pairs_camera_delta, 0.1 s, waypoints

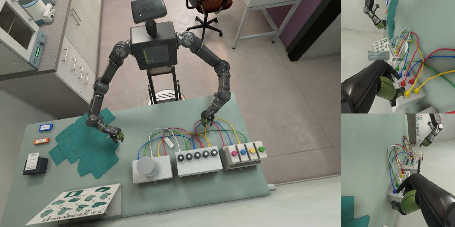R -355 190 1099, 20 90 39, 97 -23 3, 13, tips 15 27 124, 15 67 125, 6 43 74, -10 41 66, -21 39 59. L 244 75 1046, 16 90 40, 99 -16 -3, 13, tips 15 -27 125, 15 -67 125, 6 -43 74, -10 -40 66, -22 -39 60. Base. Camera 1175, -7 -42 -91

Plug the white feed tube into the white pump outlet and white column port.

R: position x=-10 y=-1 z=+2 rotation rx=+0.4 ry=+0.0 rz=+0.2 grip=+1 thumb thumb_x=+0 thumb_y=-1 thumb_z=-1 index index_x=+0 index_y=+0 index_z=+0 middle middle_x=+0 middle_y=+0 middle_z=-1 ring ring_x=+0 ring_y=+0 ring_z=-1 little little_x=+0 little_y=+0 little_z=-1 | L: position x=+9 y=-3 z=+1 rotation rx=+0.1 ry=+0.0 rz=-0.1 grip=-1 thumb thumb_x=+0 thumb_y=+0 thumb_z=+0 index index_x=+0 index_y=+0 index_z=+0 middle middle_x=+0 middle_y=+0 middle_z=-1 ring ring_x=+0 ring_y=-1 ring_z=-2 little little_x=+1 little_y=+0 little_z=-1 | base forward=+0 left=+0 turn_left=+0.0
